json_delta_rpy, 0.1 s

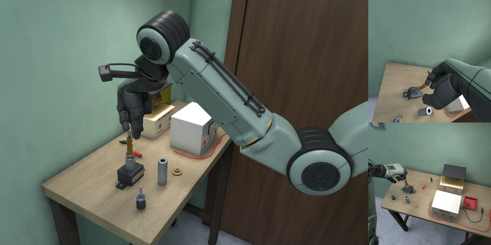R 730 140 189, 1 0 -100, 86 -52 0, 25, tips 19 34 148, 31 78 150, 8 79 150, -13 48 79. Camera 359 542 484, 44 -77 -45, -85 -52 6

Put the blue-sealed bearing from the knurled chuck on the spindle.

{"arm": {"position": {"x": -11.9, "y": 9.1, "z": -17.1}}}
